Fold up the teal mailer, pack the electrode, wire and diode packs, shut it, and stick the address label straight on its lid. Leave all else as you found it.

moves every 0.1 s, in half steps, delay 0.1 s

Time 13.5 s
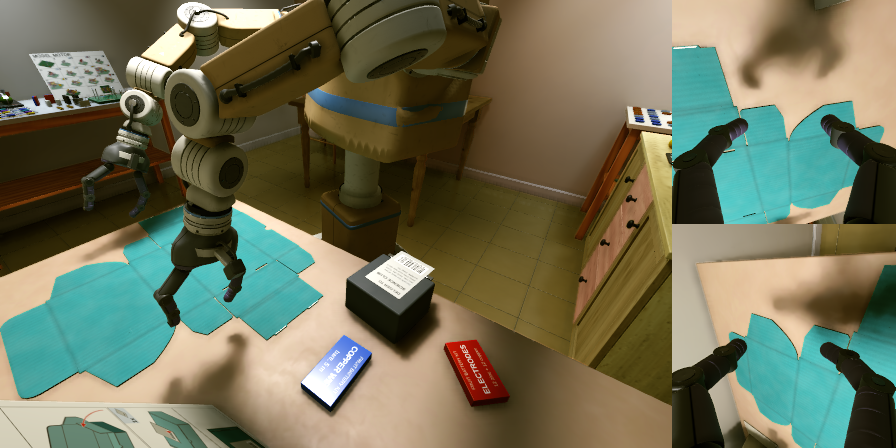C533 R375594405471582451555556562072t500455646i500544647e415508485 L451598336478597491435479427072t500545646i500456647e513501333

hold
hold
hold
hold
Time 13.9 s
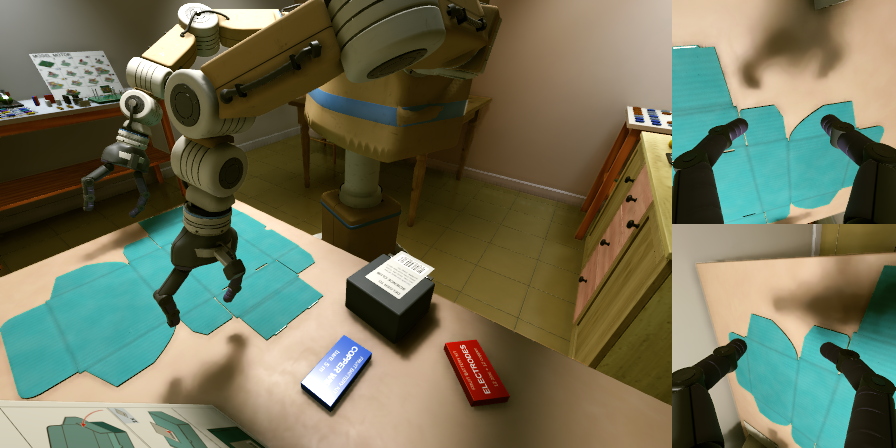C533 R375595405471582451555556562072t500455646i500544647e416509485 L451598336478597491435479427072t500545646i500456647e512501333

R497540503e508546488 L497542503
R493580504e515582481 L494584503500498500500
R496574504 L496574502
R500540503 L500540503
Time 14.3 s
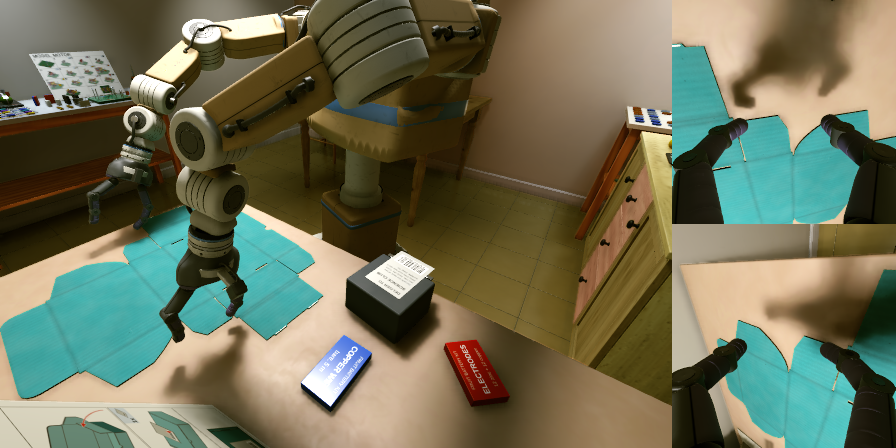C533 R374605405471583451555556562072t500455646i500544647e417517483 L450609336479597491435480427072t500545646i500456647e510507335

R504526504 L503524506e496530504
R506520505 L503520506e496530504
R504512504 L503514503e496522504
hold
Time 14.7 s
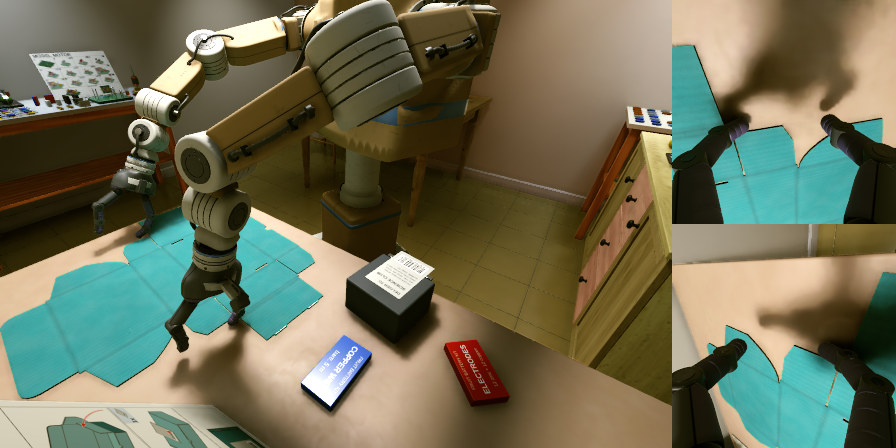C533 R374610406471582451554556562069t500455646i500540646e419523482 L450614336479597492435479427070t500545646i500458645e509513335

Ri500505501
Ri500507501 Li500496502
R503504500i500508502 L501508501
R511498502i500509502 L500502511i500496503
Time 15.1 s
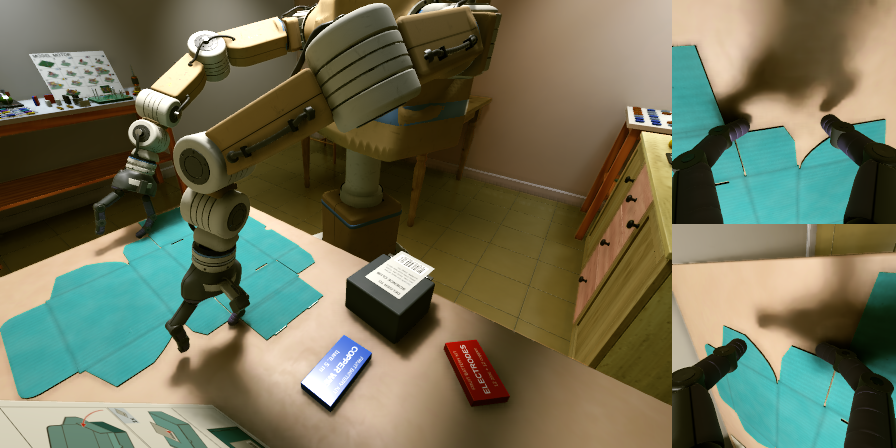C533 R374611406471583451555556562067t500455646i500539645e419523481 L450614336479598492435481426070t500545646i500458645e509514336

R522494509i500510502 L501498523i500495503
R529496530500506500500i500511501e479494540 L493498531497506503500i500493503
R530496556500514500500i500511501e474492557 L486500533499514501500i500491502
R529498568499518499500i500512500 L480500533499518501500i500490501
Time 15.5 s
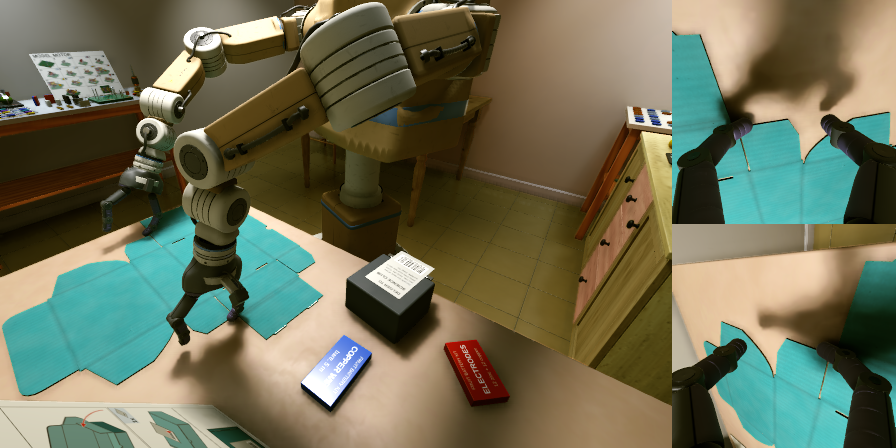C533 R377610408470583452556556562069t500455646i500540647e417522486 L449614339479597492434480428067t500545646i500461647e508513336

R529498568499518499500 L478502532500518503500i500490500
R529500566500516500500 L478502532500516503500i500491500
R529502563500516500500i500510499 L478502532500516503500i500492500
R529502566500518500500 L477502533500518503500i500493500
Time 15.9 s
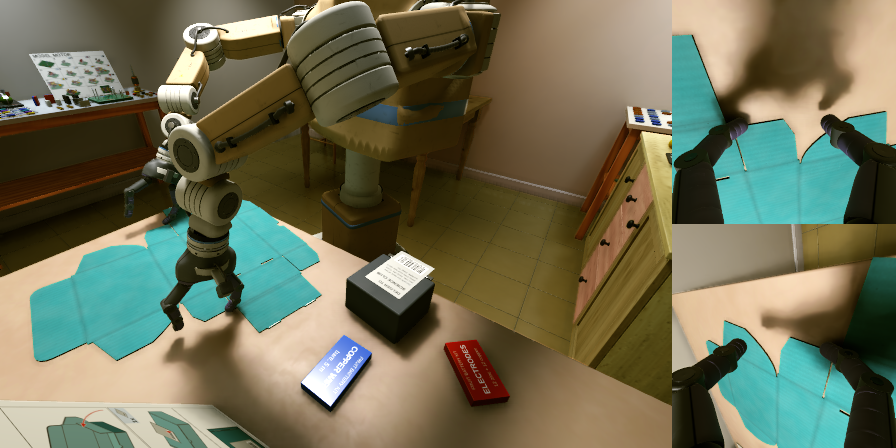C533 R383610423463582456563556553072t500455646i500544647e412519498 L445613345478598495424480438073t500545646i500455647e504513339

R530502567499518499500i500510499 L477502533500518503500
R529502566499518499500 L477502530500516503500
R526500563501516499500 L478500529500516503500i500497500
R513488542501510499500 L485490516
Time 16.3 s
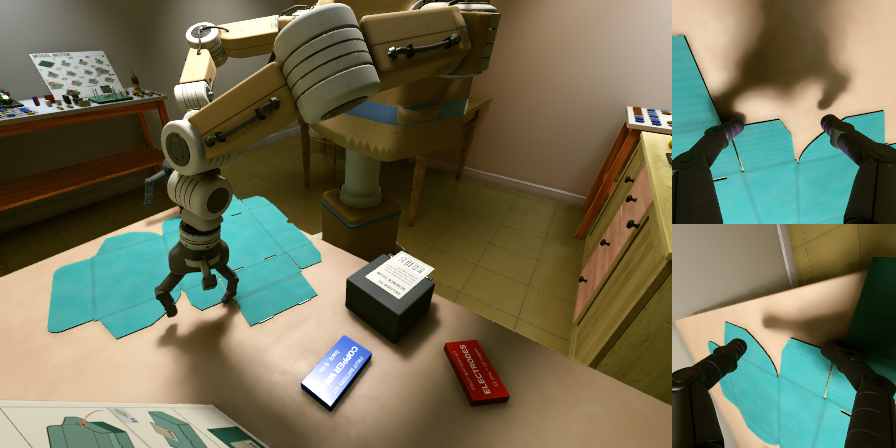C533 R388610435459582460569557544073t500455646i500544646e410519508 L440613351478598498417480447076t500545646i500452647e500513343

R505474518t500504495i500498494 L495474506t500508500i500491500
R528454502501498501500t500505494i500489490e496468496 L503452520501500501500t500509500i500493500
R562446495503492500500t500505493i500488492e497460483 L510440545504502501500i500497500
R590468497506480497500t500505493i500492493 L505456556508502500500i500501500
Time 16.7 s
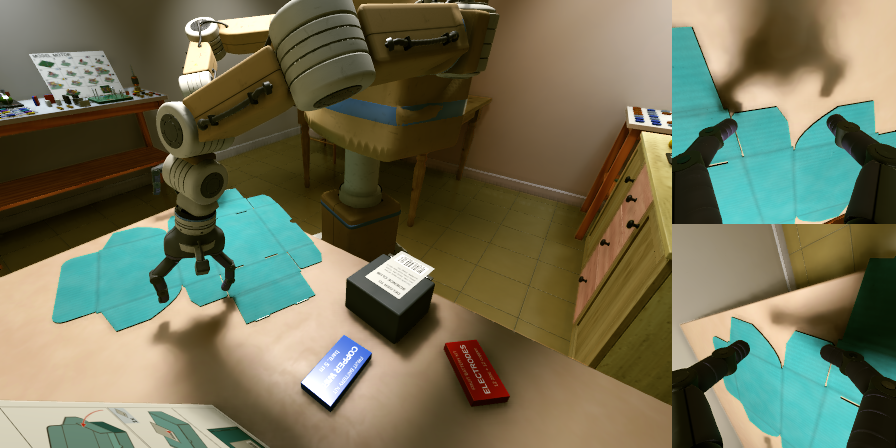C533 R392605440458582462571556542068t500459642i500543641e409515512 L438608354477597499415480450089t500551646i500445647e500510343

R603496498507470496500 L492478558514500500500i500502500
R608514499508466494500t500503497 L485490557517500499500
R608516499510466495500t500502502i500496500 L485492557517502499500
R610516499510466495500t500508502i500486496 L485492557517502499500
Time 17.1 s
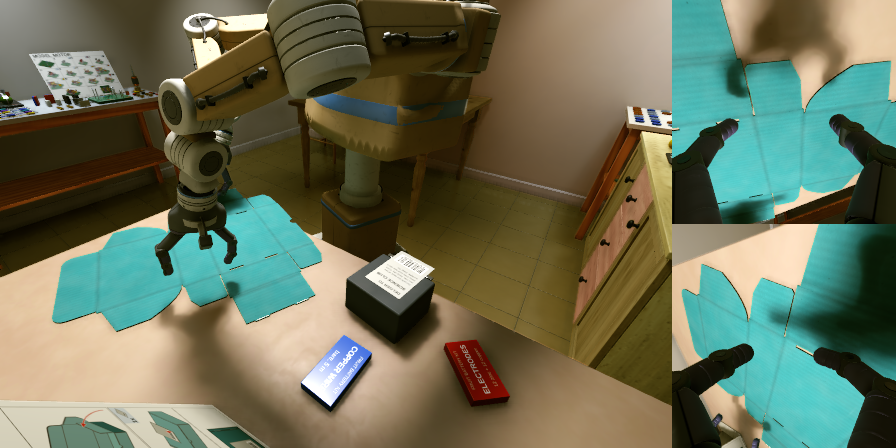C533 R415603439469586459561551560054t500464635i500535635e409513508 L436602368477597509415485449090t500553646i500446647e498508345

R608514499508466494500t500500499i500501500e509512459 L488492554517502499500
R608514499508466494500t500498497e510510452 L486492556517502499500
R608514499508468494500 L486492556517502499500
R610514499508466494500 L485490557518502501500
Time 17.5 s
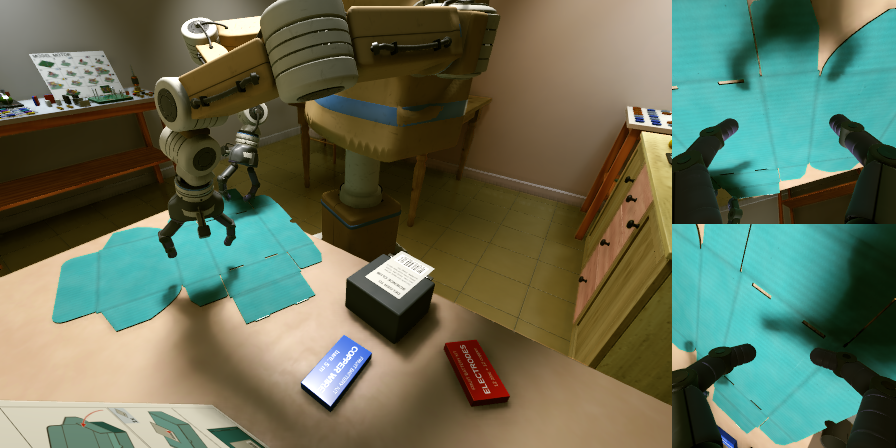C533 R435607439481589458548546575049t500466635i500532634e411516499 L433601378478596520414491449090t500553646i500446647e496510348

R608514499507466496500 L485490557518502501500
R608514499507466496500 L486492556517502499500
R602514500508468494500 L486492553514500500500
R565508501506480497500 L494494533510500501500
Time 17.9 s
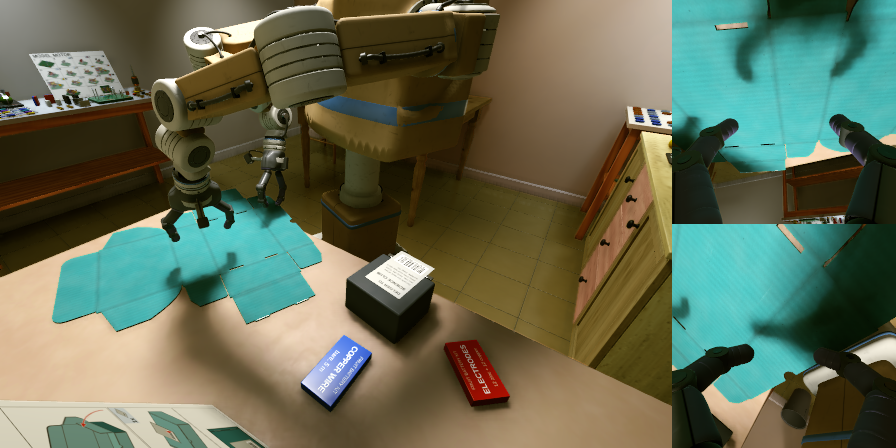C533 R461611438496592460526539588054t500465634i500535635e417521485 L429600392479592534414499450090t500553646i500446647e493513352

R524500501 L499496513
hold
hold
hold
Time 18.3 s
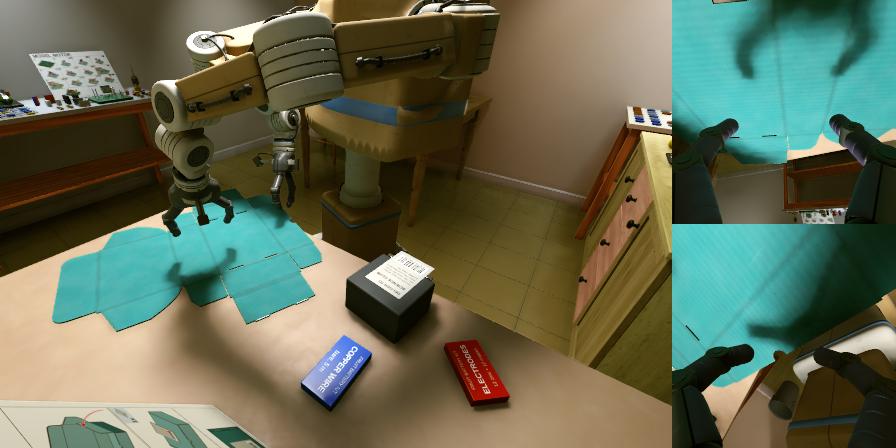C533 R467612438499592462522538590054t500465634i500535635e420523479 L428599395479591537414500450090t500553646i500446647e492514353

hold
R501498499 L506498500
hold
hold
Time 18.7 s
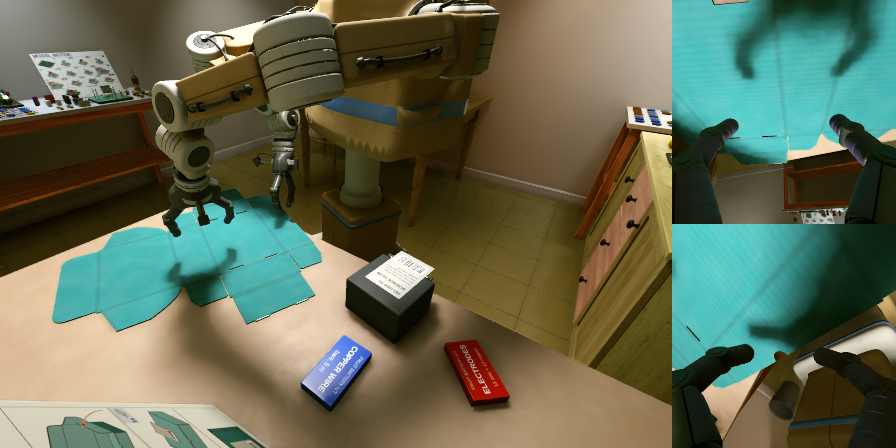C533 R467612438499592462522538590054t500465634i500535635e420523479 L429599395479591537414500450090t500553646i500446647e492514353

hold
R503518511500496500500 L499538521500496500500
R505536521501494499500e490530531 L494576538500494500500
R503538517 L494574536
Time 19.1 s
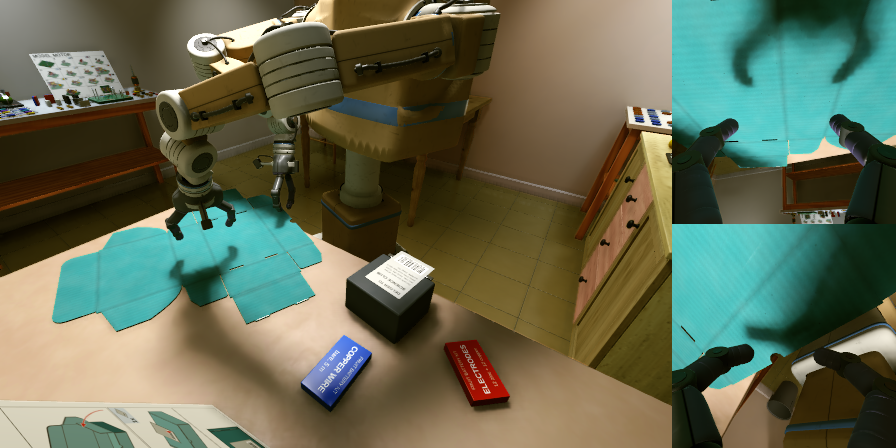C533 R467615439500592462520537591054t500464634i500535635e420525481 L428605398478591537414500448090t500553646i500446647e492516354

R497528503 L499548518
R485514486 L503536506499498501500
R474498475500502500500 L503528500
R472474480503514497500 L504518498
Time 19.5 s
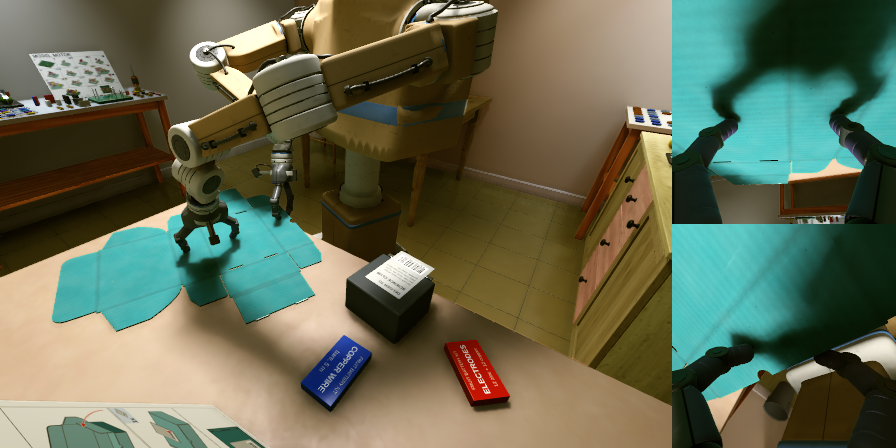C533 R465620439501593462520537591054t500464634i500535635e419529485 L427615401477590536415500447091t500553646i500446646e490525360

R477456489505528494500 Li500502501
R477454492507532493500 Lt500501500i500502501
R478456488507532493500i500496499 L506518500i500502501
R485454467503528491500
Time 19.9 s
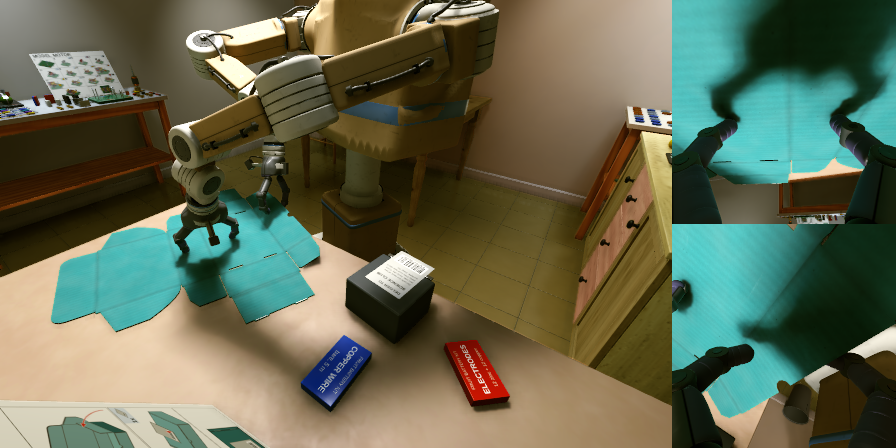C533 R460614436498594465535533588058t500464634i500539636e418523483 L427615401477590536415500447091t500553646i500446646e489525360

R490454447497524489500i500493498 Li500502502
R470456444495528487500i500491498
R443462455495532487500i500489498 Lt500497501
R429480461498534487500i500487498 Lt500496501
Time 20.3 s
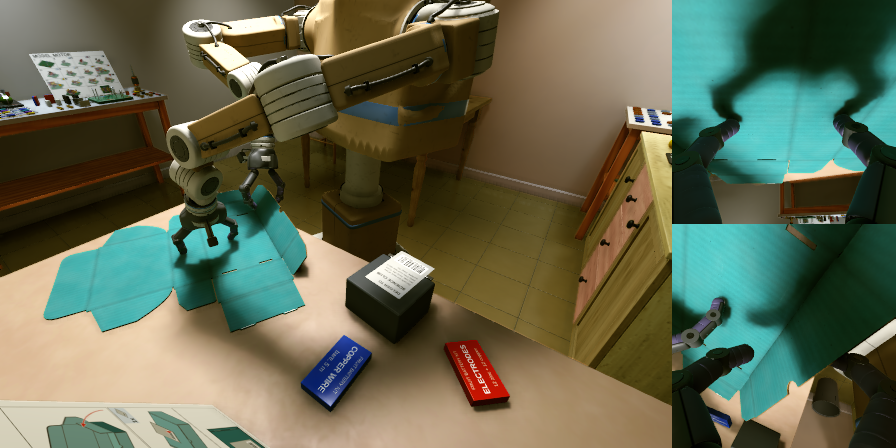C533 R454604427499594465557529577061t500464634i500542635e418517482 L427615400478590537415500448092t500557645i500448646e489525361

R427498464498534487500i500487498e492500520 Lt500495501i500500502
R435516467498532490500i500487499e495508511 Lt500494501i500499503
R448528473498528490500i500489499 Lt500493501
R460530482498522493500i500490499 Lt500492501i500498503
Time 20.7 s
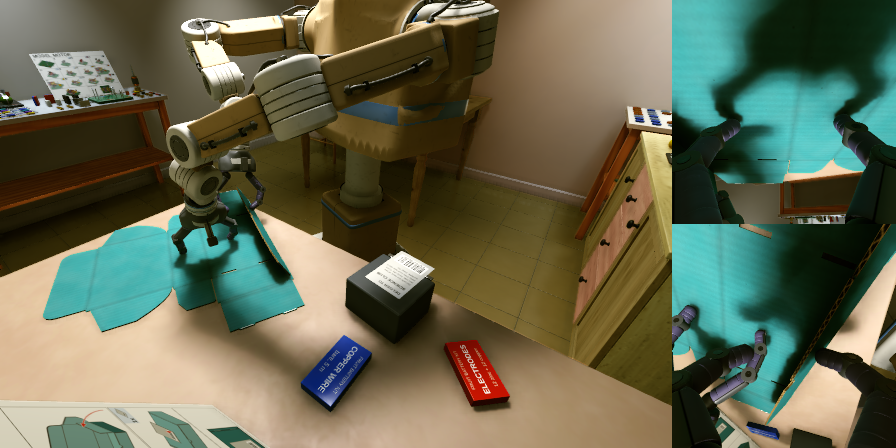C533 R440606420499594465575524562054t500464634i500535634e415516486 L427615401478590537415501447092t500557646i500449646e489525361

R473522491498520496500 Li500498502
R502496510498522496500 Lt500493501
R531472529498528493500i500492501 Lt500494500i500495501
R551470542498530490500i500494501 Li500494501
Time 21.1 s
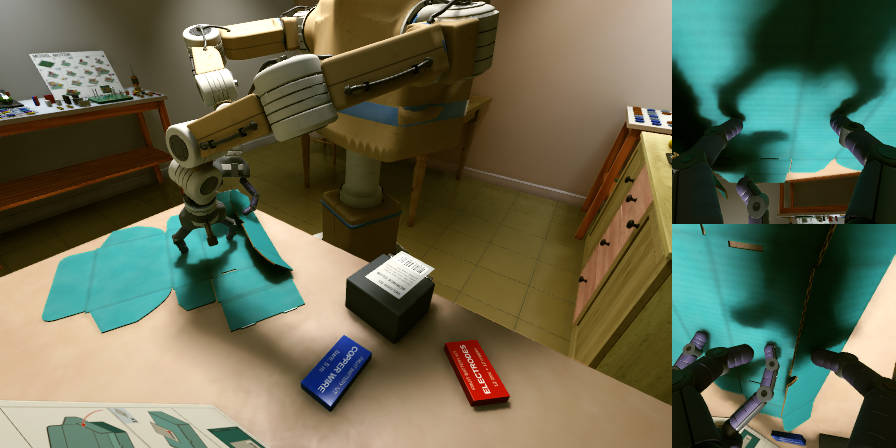C533 R438607421499594465585519549050t500464634i500531633e415519488 L427615401478590537415501447087t500554646i500450647e489525361

R560476553500532489500i500497501 Li500494501
R550468566498534487500i500500501
R532458574500532486500i500502501 Lt500499500i500496500
R505464573498528482500i500505500 Lt500500501
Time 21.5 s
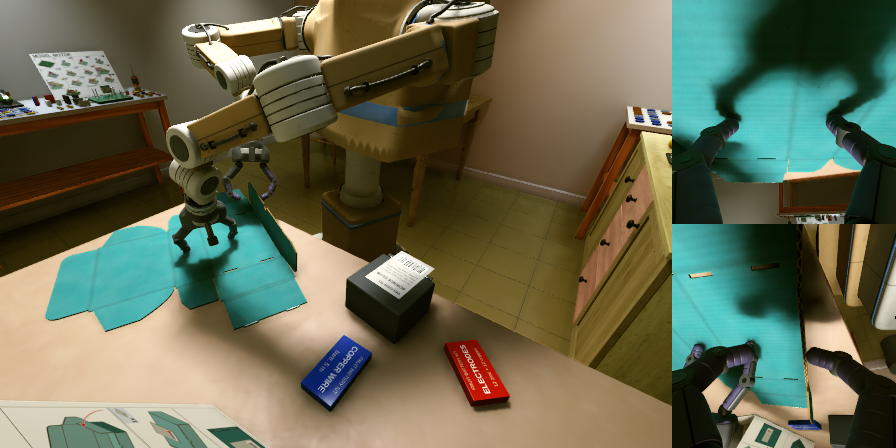C533 R448602431499593464595513530047t500464634i500528635e413518492 L426615401477590537415501447087t500550646i500447647e489525360

R480478569499524477500i500506500 Lt500501501
R467488565498522473500i500505500 Lt500502501
R465492561496520475500e494498626 Lt500503500i500498500
R465494561496520475500 Lt500504500
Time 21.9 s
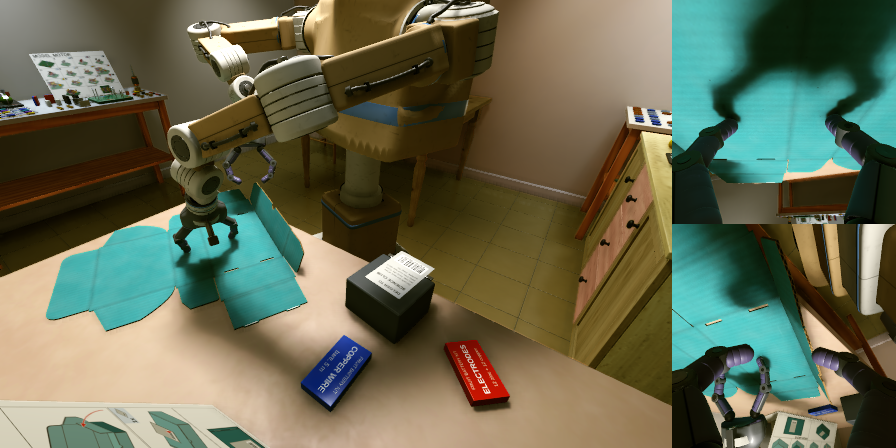C533 R444596447508592462599495509053t500464634i500534635e409517512 L427615401477590536415500447087t500549646i500446647e489525360

R468492555498526473500 Lt500505500
R480494536503552467500 Li500498501
R493498513513580460500 Lt500506500i500498501
R501498499516592457500 Li500498501
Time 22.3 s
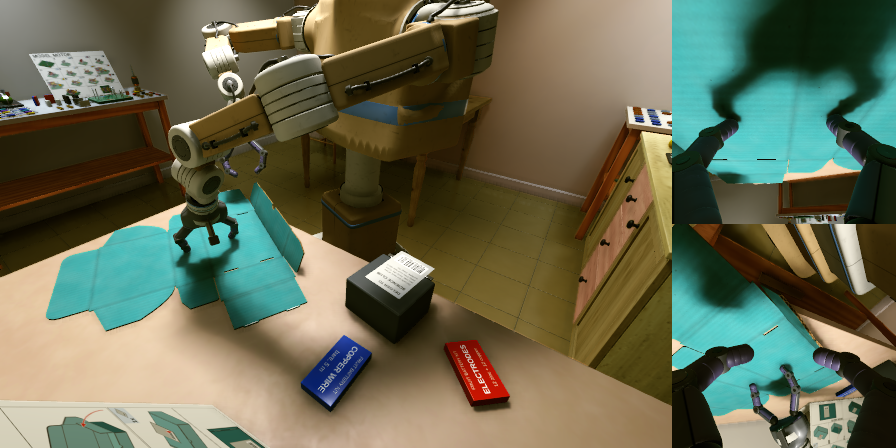C533 R439596456516590458594473478053t500464634i500534635e411517534 L427615401477590536415500447087t500550646i500447646e489525360

R507498498516590457500 Lt500507500
R532504513511566461500
R555506524505540466500 Lt500508500
R552506524499520477500e511510529
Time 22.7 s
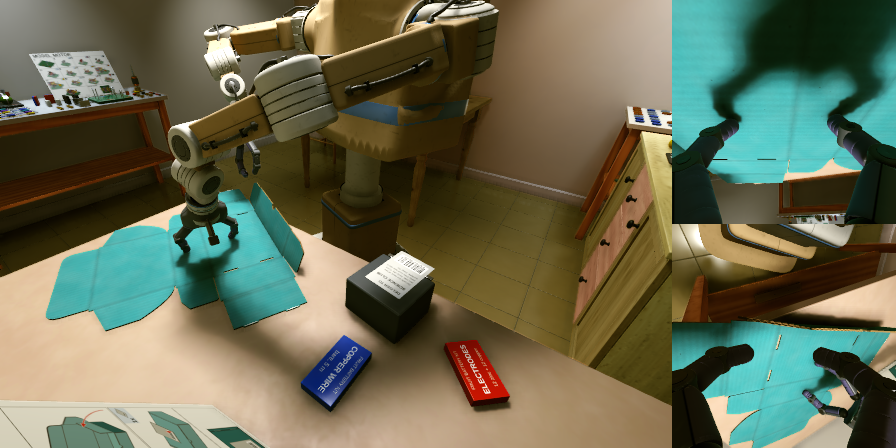C533 R441596457518589458560456433053t500464634i500534635e412519536 L427615401477590537415500447087t500551646i500447646e489525360

R533502514500510486500e506502517 Lt500507500
R514500505 Lt500506500i500498502
hold
hold
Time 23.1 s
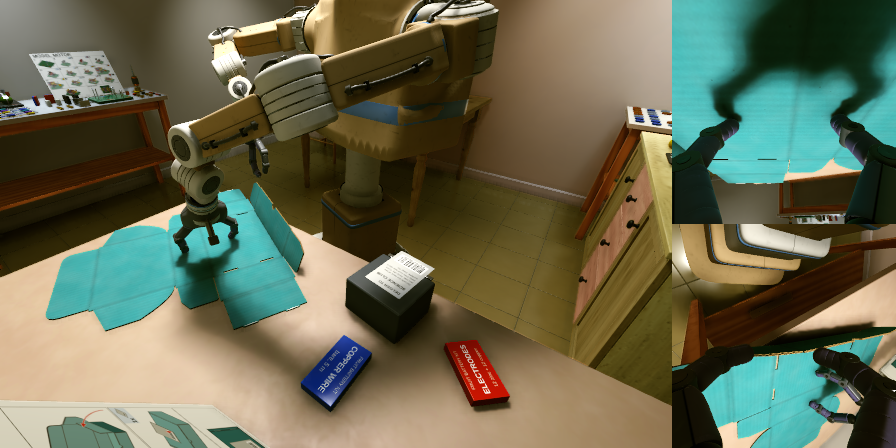C533 R449597461524587456547450427053t500464634i500534635e414520540 L427615401477590537415500447092t500555646i500447646e489525360

Lt500503500
Li500497501
L508520500497500500500
R503498497 Lt500496500i500505501
Lt500489500i500515500
Lt500482500i500524499
Li500523499
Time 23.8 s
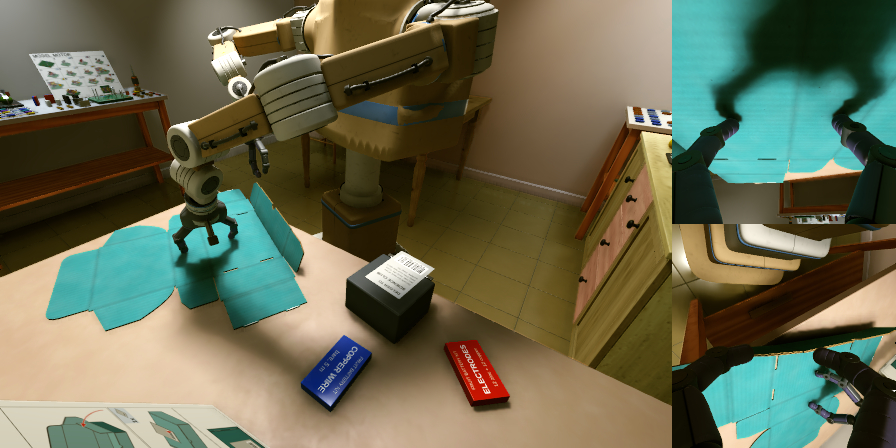C533 R449597460524586456547450427053t500464634i500534635e414520540 L427615401478590537415501447092t500555646i500447647e489525361

Lt500487500i500517500
Lt500494500i500509501
R503506491500504500500 Lt500498500i500503501
R502520480500510500500 Lt500500501i500501501
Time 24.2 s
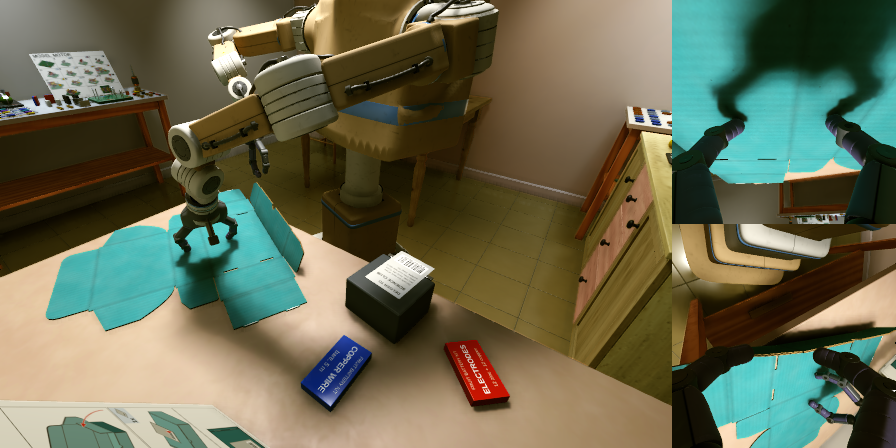C533 R449597460524587456547450427053t500464634i500534635e414520540 L427615401477590537415500447080t500549646i500453646e489525360

R501530476500510500500 Lt500501500i500499501
R499538483 Lt500502500i500498501
R484526485 Li500497501
R457500476
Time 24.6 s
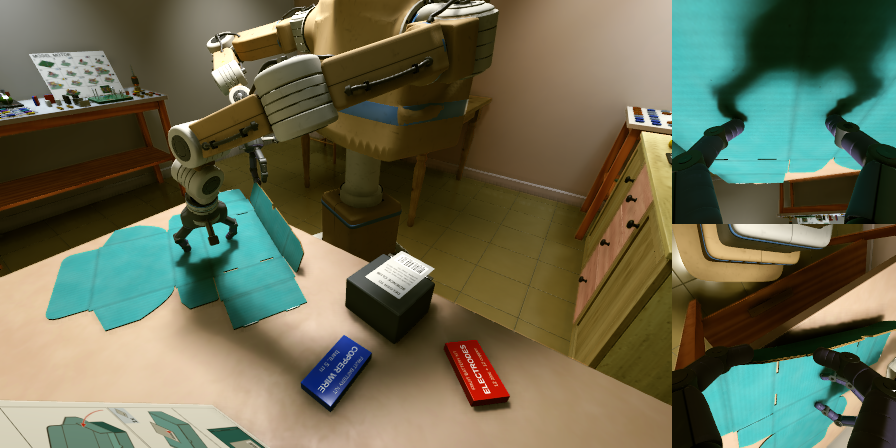C533 R449603456522586455543450425053t500464634i500534635e414525536 L427615401477590537415500447080t500549646i500453645e489525360

R441480461 Lt500503500i500496501
R447478445
R464478430
R486480421
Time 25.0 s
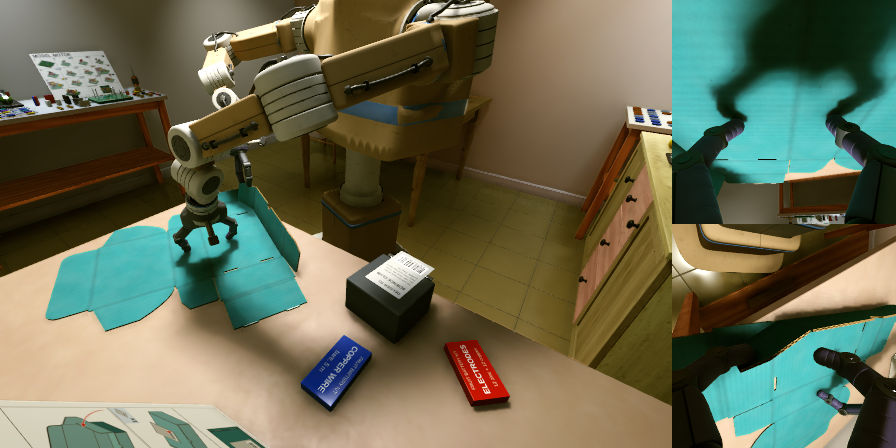C533 R438602449522586455543450425054t500464635i500535635e412524531 L427615401477590537415500447080t500549645i500453645e489525360

R512484423t500501499
R536488429e498498424
R556494440t500502499e502502428
R569502455
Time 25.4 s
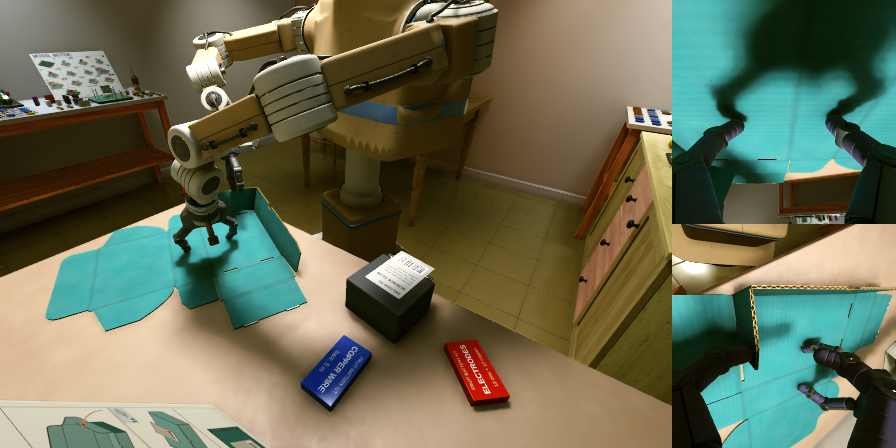C533 R439599433522586455543450425055t500463634i500535635e410523515 L427615401477590537415500447080t500549645i500453645e489525360

R576512475
R572516491
R535508500
R479492502
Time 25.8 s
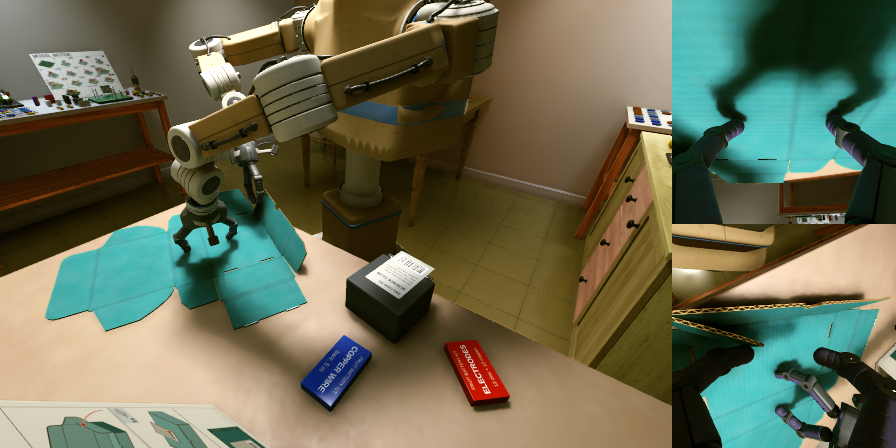C533 R454602427522587455543450425053t500465634i500535635e412527504 L427615401477590537415500447080t500549645i500453645e489525360

R437482512 Lt500503501
R427484525
R429490541501502501500
R437496556503502503500t500499501e494478562
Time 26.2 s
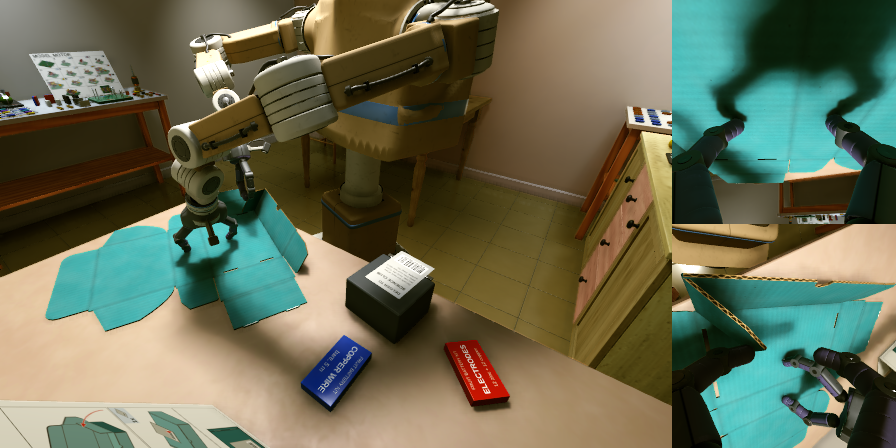C533 R444600429522587455543450425053t500465634i500535635e411524510 L427615401477590537415500447080t500549646i500453645e489525360

R435502552507500507500
R428510533516500512500
R418520511522502515500
R416528493523502516500
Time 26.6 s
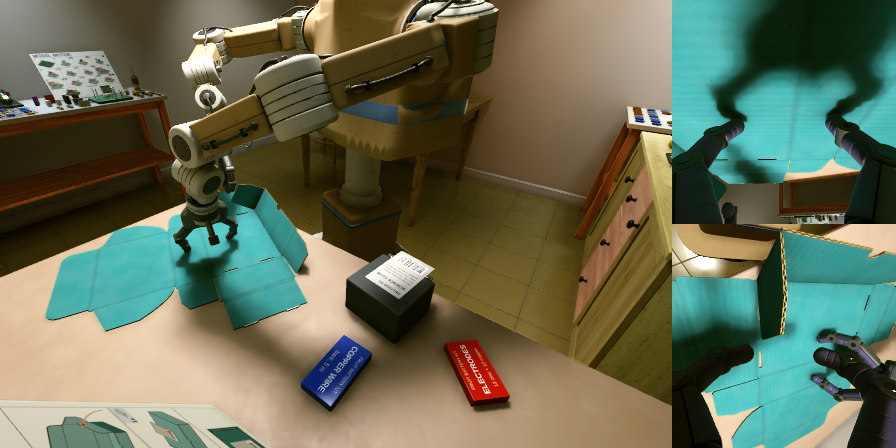C533 R429600439517590460545456422054t500464634i500535635e410520518 L427615401477590536415500447080t500549646i500453645e489525360

R417532486522502515500
R419534484522502515500
R416534482522502515500
R416534482522502515500
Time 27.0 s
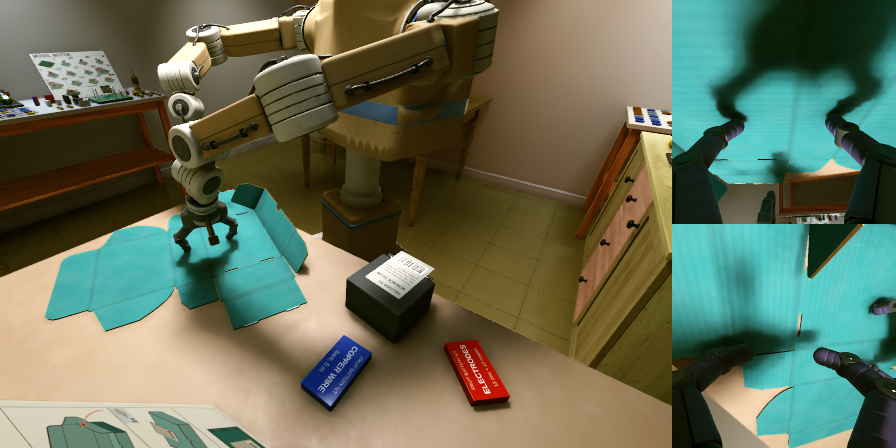C533 R411608438508596474547474416054t500464634i500535635e410519505 L427615401477590536415499447080t500549646i500453645e489525360

R436524487516502512500
R470510494509500508500
hold
hold
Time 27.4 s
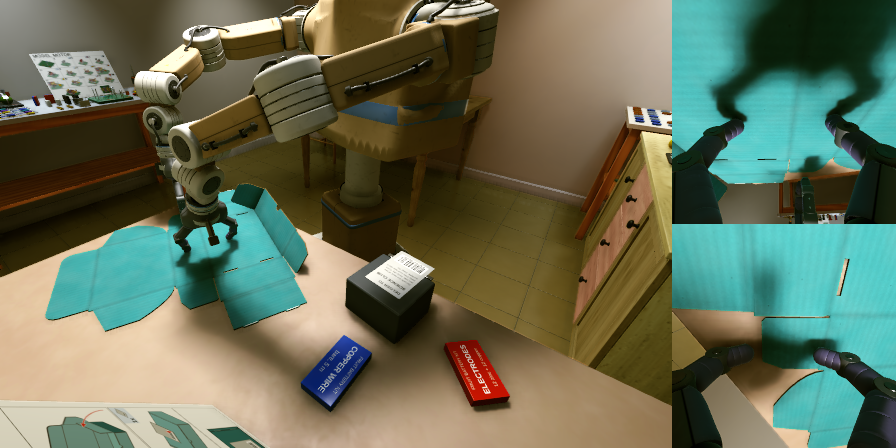C533 R397613435501599486548487413054t500464634i500535635e414520491 L427615401477590536415499447080t500549646i500453645e489525360

hold
R501516496
R501532493500502500500
R508526486
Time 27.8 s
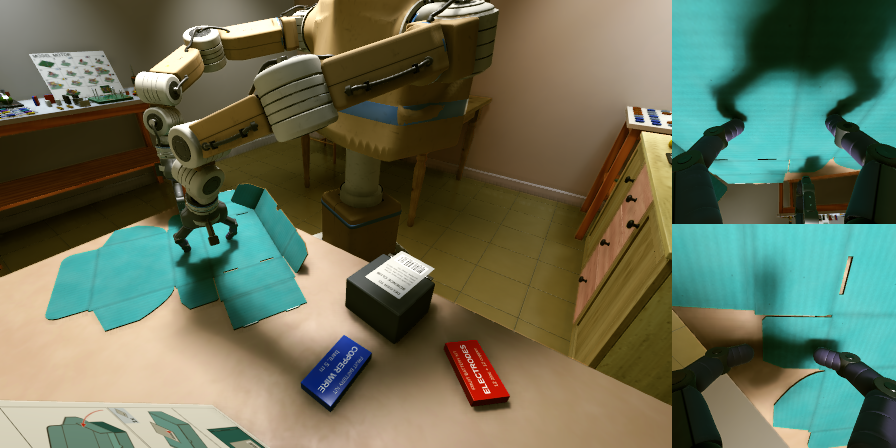C533 R397615435500599486548488413054t500464634i500535635e414520490 L427615401477590536415499447080t500549646i500453645e489525360

R513504477
R513482480491500497500
R508466488484500493500
R507460493481498491500t500503499e480480536
